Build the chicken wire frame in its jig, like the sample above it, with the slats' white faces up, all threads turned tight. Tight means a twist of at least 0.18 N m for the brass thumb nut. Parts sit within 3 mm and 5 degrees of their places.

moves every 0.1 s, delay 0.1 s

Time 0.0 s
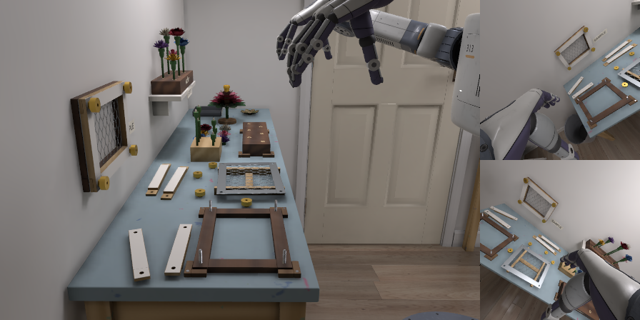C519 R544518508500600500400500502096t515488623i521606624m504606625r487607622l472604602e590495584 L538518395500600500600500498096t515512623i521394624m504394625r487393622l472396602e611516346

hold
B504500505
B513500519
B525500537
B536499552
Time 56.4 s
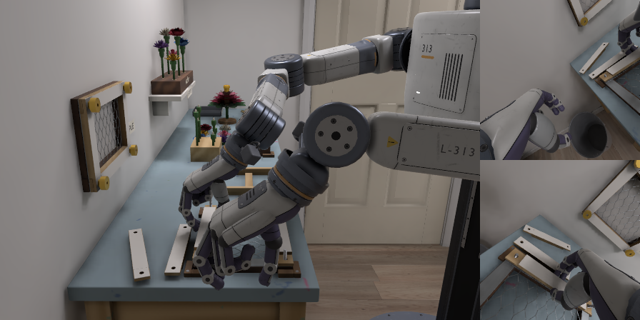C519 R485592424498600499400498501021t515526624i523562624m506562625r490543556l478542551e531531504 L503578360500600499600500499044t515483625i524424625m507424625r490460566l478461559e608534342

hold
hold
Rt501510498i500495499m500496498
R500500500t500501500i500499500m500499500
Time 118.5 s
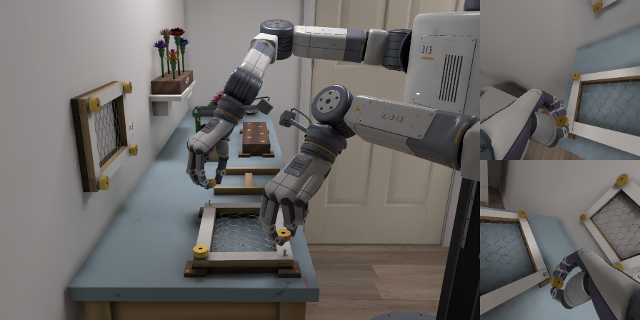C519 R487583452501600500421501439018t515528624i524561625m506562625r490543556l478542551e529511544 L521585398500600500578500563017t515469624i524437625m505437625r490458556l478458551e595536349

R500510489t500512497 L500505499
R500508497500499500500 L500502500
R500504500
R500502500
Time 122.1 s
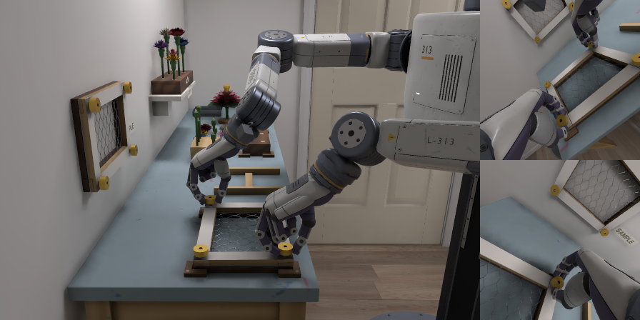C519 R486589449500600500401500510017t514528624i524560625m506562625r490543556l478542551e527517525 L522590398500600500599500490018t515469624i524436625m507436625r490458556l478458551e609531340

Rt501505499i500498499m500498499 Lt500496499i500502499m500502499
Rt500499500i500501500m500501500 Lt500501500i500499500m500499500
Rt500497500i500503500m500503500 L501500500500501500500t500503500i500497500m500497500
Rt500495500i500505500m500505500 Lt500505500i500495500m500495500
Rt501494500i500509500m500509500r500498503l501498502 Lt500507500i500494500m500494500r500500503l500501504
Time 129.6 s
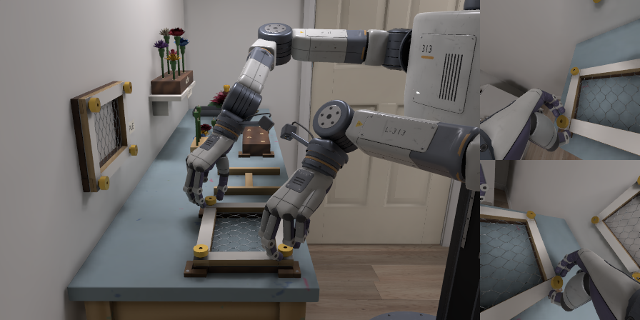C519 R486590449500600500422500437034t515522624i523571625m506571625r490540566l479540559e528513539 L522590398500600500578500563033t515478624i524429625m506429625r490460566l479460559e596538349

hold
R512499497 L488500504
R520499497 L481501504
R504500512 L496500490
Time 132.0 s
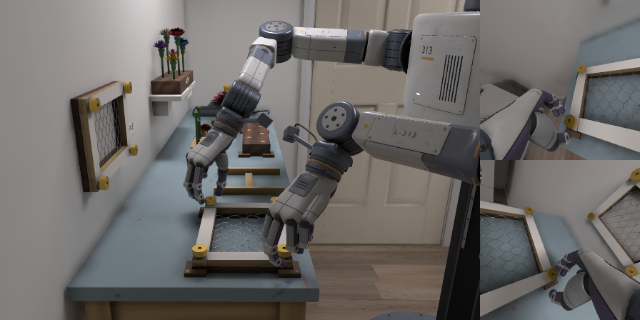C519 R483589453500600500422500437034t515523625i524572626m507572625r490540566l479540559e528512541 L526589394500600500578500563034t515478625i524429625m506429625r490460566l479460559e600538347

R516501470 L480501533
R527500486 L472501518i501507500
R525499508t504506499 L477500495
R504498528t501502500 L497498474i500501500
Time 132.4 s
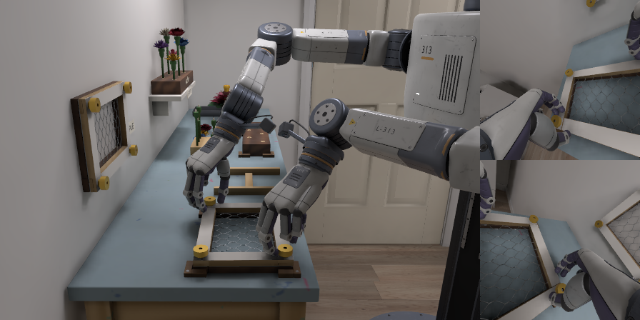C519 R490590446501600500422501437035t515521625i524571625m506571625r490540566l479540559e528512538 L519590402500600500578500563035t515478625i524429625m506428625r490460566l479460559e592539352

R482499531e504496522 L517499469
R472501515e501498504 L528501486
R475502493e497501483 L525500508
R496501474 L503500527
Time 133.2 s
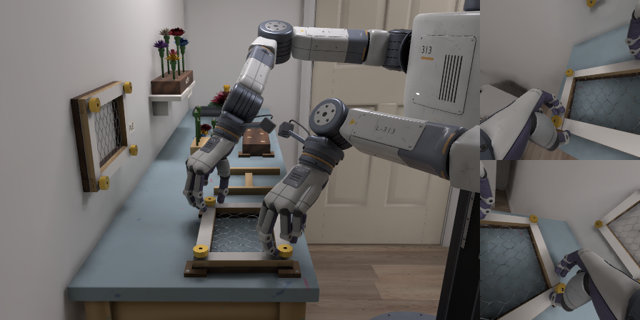C519 R490590446500600500422501437034t515522625i524571625m506571625r490540566l479540559e528511538 L519590402500600500578500563035t515478625i524429625m506428625r490460566l479460559e592539352

R482499531 L518499470
R472501516 L528500486
R475502493 L524500508
R496501473 L502501528
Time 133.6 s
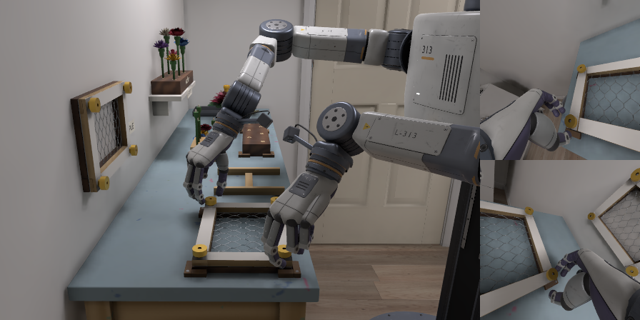C519 R485589454500600500422500437035t515522625i524573626m506571625r490540566l479540559e529511543 L524589393500600500578500563035t515479625i524429626m506429625r490460566l479460559e600538347

R517501470 L480502532e467503523
R528499486 L473501518
R525498508t505506499 L477500495
R504499527t501502499 L497499474
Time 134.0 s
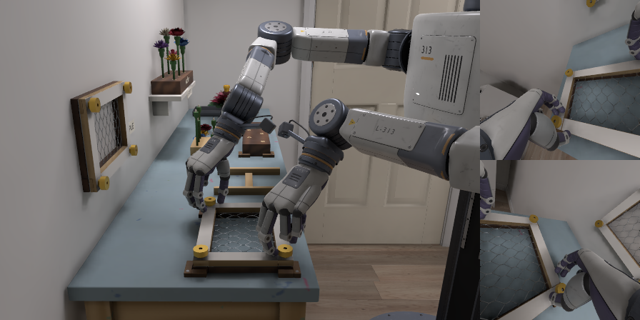C519 R490590446500600500422501437034t515522625i524571625m506571625r490540566l479540559e528511538 L519590402500600500578500563034t515478625i524429626m506428625r490460566l479460559e592539352

R482500531 L518499469
R472501516t499499500e501499505 L528500486
R476501493e497500483 L524500509
R496500473e496499473 L502501528
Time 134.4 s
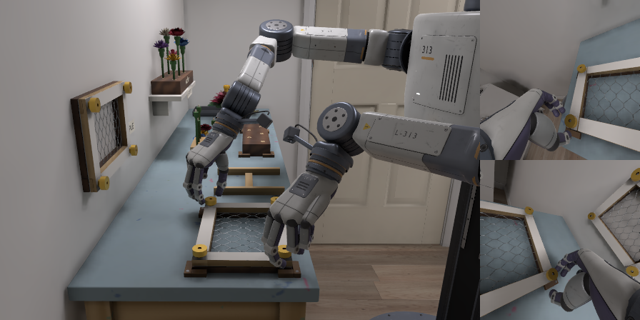C519 R483589453500600500422500437033t515523624i524572626m506571625r490540566l479540559e528511540 L526589394500600500578500563034t515478625i524429626m506429625r490460566l479460559e600538347

R517501470 L480501532
R528500486t503502500 L472501518
R526499508t506506500 L477500495i500503499
R504500528t502502500 L497499474e513492488
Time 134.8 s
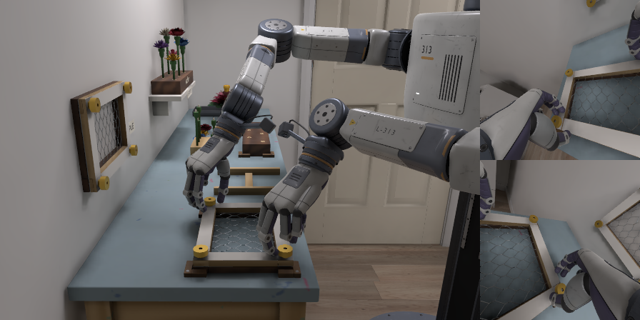C519 R490590446500600500422501437035t514521624i524571625m506571625r490540566l479540559e528510537 L519590402500600500578500563034t515478625i524429626m506428625r490460566l479460559e592540352

R482500531 L518499470
R471501516 L528500486i500499500
R475501494 L525501508t496496499
R496500473 L503501527t499499499
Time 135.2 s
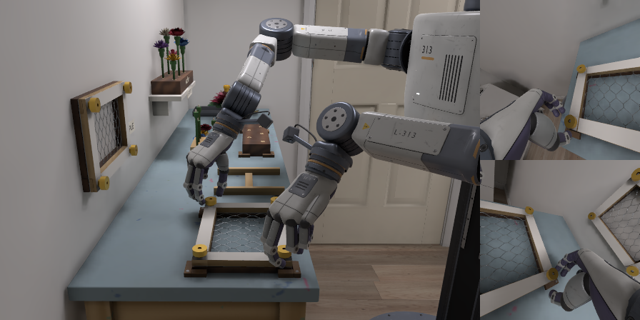C519 R483590453500600500422500437034t515522624i524572626m506571625r490540566l479540559e528510540 L526589394500600500578500563034t515478625i524429625m506429625r490460566l479460559e600538347

R514500470 L482501532
R514500489t502502500 L482501514t500501500i501507499
R504500510t505506500 L493500492i500504500e503495496
R499500516t501502500 L500500484i500501500m500505499
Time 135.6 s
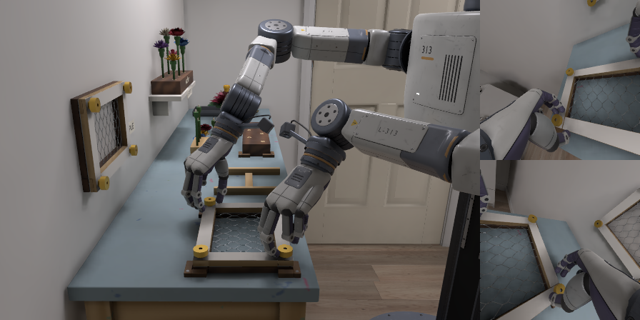C519 R486590446501600500422501437035t515521625i524571625m506571625r490540566l479540559e528511537 L521590401500600500578500563035t515478624i524429625m506427625r490460566l479460559e594539350

Lm500501500
hold
Li500499500
hold
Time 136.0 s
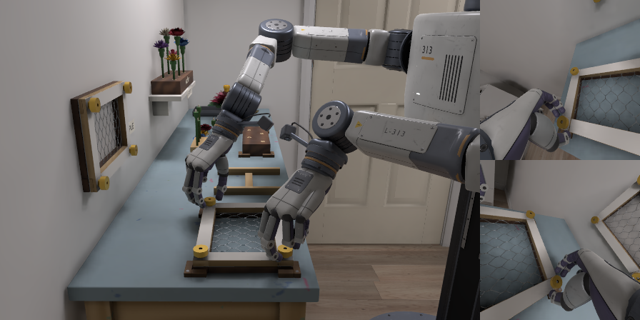C519 R486590449500600500422500437034t515522625i524571625m506571625r490540566l479540559e528511538 L522590398500600500578500563034t514478624i524429625m506429625r490460566l479460559e595538349

hold
hold
hold
hold
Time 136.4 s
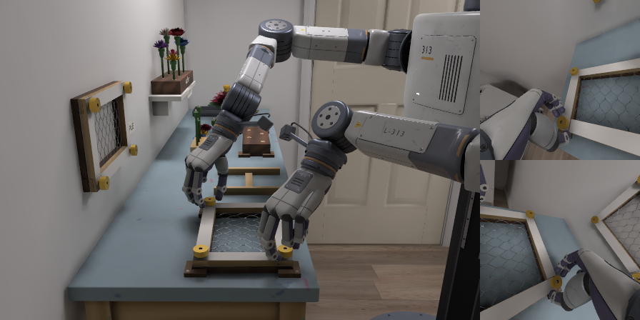C519 R486590449500600500422500437034t515522625i524571625m506571625r490540566l479540559e528511538 L522590398500600500578500563034t514478624i524428625m506429625r490460566l479460559e595538350

L500501500
hold
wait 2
Rt500505500i500495500m500496500 Lt501495500i500504500m500505500
R501500499 L500499499
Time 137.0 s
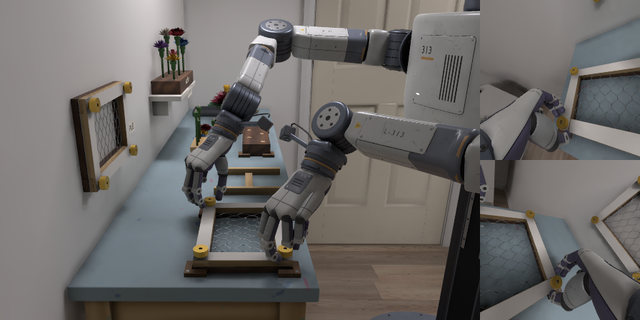C519 R486590449500600500422500437031t515523625i524570626m506570625r490540566l479540559e528511538 L522590398500600500578500563032t515477624i524429625m506430625r490460566l479460559e595539350

Rt500505500i500495500m500496500 Li500504500m500505500
R501500499500501500500t499505500i500494500m500496500 L500499500500501500500t500497500i500504500m500505500
R500500500t499500500i500495500m500496500 Lt500496500i500504500m500505500
R500500500500501500500i500494500m500496500 L499500500500502500500t500499500i500504500m500505500
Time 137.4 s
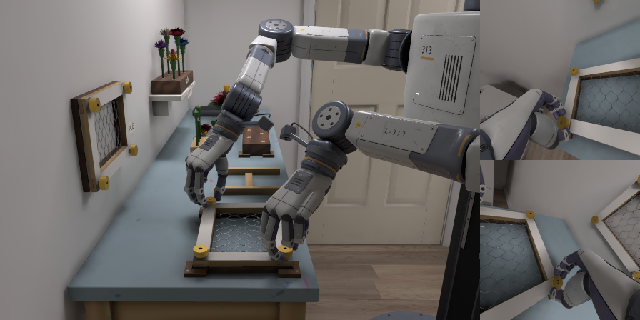C519 R486590449500600500422500438021t515527625i524563626m506564625r490540566l479540559e528511538 L522590398500600500578500562022t515473624i524435625m506436626r490460566l479460559e596538349

R499500500500507500500i500499499m500496500 L499500500500507500500t500501500i500504500m500500499
R500501500500513500500m500495500 L500500500500513500500t500501500i500504500m500499499
R500501500500516500500t501503500i499498500m501500500 L501500500500516500500i500504500m500499500
R500500501500517500500t502513497i499492499m500496498r500500499l500500499 L500500500500517500500t500499500i500501500
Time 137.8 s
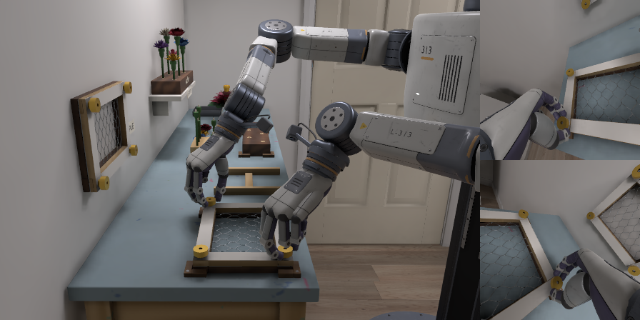C519 R486590449500600500413500451021t514526625i524562625m506562626r490540566l479540559e528511536 L521590397500600500587500549022t515475625i524439626m506436625r490460566l479460559e599537347

R501500501500518500500t503521494i498489497m500492496r500500497l500500497 L500500500500517500500t501489498i499504499m500504499r500500499l500500499
R500501500500518500500t503521494i498488496m499491496e499498487 L500500501500518500500t501483495i498507497m500507497r500500497l500500497
R500500500501518500500t503521494i498487496m499490496r500500497l501500497 L500500500500518500500t500487497i499506498m500505498
R500500501501517500500r500500497 L500500499501517501500t500486496i499507497m500506497r500500497l501500498
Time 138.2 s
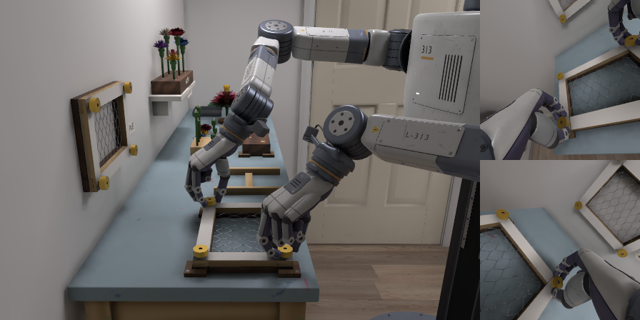C519 R486590449500600500403500475017t513529624i525560626m506562625r490540563l479540556e527511531 L521590398500600500597500524018t517472624i524439625m506438625r490460563l479460557e604536344

R500500501500517500500t505521494i497488496m500490496r500500497l501501498 L500500499501517501500t499484495i499509497m500507497r500500497l501499498
R500500501500517500500t507523492m500489495r500500497l500500498 L500500500500517500500t498481494i498510497m499508497l501499498
R500500501501518500500t508525491i496487495m500488495r500500497l500500498 L500499500500518500500t497479493i498511496m499509496r500500497l500500498e507492495
R500500500501517500500t508528490i497485494m499487494l500500498 L500499500500517500500t497477492i498512495m500510495l500500498
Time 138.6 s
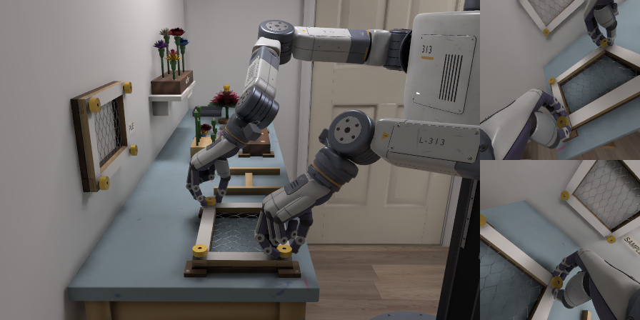C519 R486590449500600500400500501016t512529624i524560626m506562625r490540559l479540554e527511526 L521590398500600500600500498017t519470624i524439625m505438625r490460560l479460554e608533342

R500500500500513500500t508528490r500501498l500501498 L500499500500513500500t497477491i498513495m500511495r500499497l500500498
R500500500500509500500t509528490 L500499500500508500500l500499498
R500500501500506500500 L500499500500506500500t496477492
R500500501500506500500t510528490r499501499l500501499 L500499500500506500500r499499499l500499499
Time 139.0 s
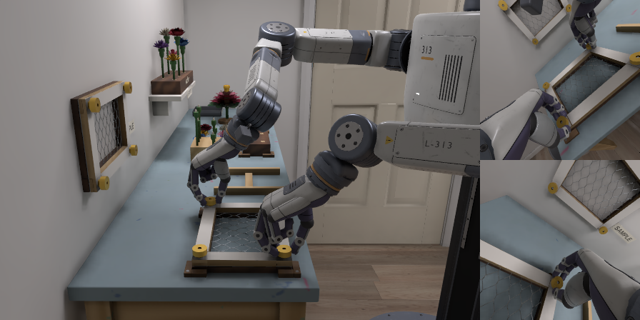C519 R486590449500600500401500515016t511529624i525559625m506561625r491541557l479541552e527512522 L521590398500600500599500485016t519470624i524440625m505438624r490459558l479459552e609532341

R500500500501506500500 L500499500500506500500
R500500500501506500500 L500500500500506500500t495477492r500499499
R500500500500506500500t511528489r500502499 L500500500500506500500
R500500500500498500500 L500500500500498500500
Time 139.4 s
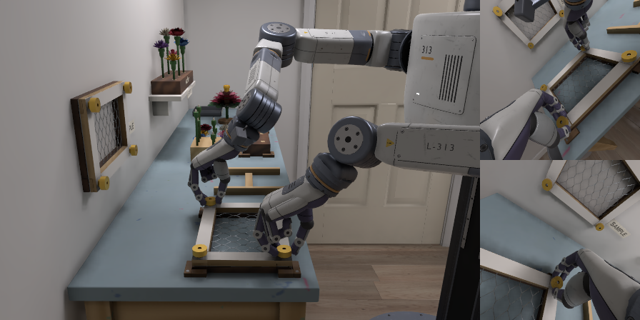C519 R486590449500600501403500523016t511529624i525559625m506561625r490541556l478542551e527513520 L521590398500600500597500477016t518470624i524440625m505438624r490458557l478458551e609532340

Lt494477491i498512496r499499499
hold
hold
hold
R500500500500505500500 L500500500500505500500
